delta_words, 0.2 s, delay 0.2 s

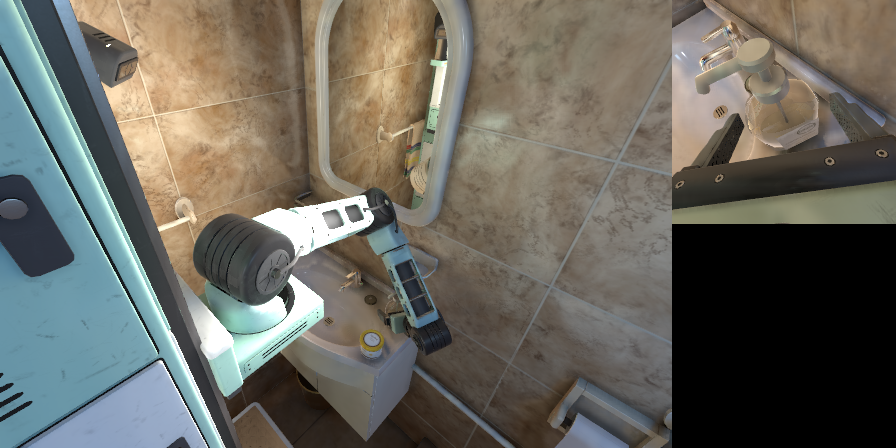R 191 797 676, -19 54 82, 97 0 23, 101. Camera 1651, 0 57 82, 100 0 0

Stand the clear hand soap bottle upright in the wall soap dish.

R left 1 down 5 away 7 tipaway 0
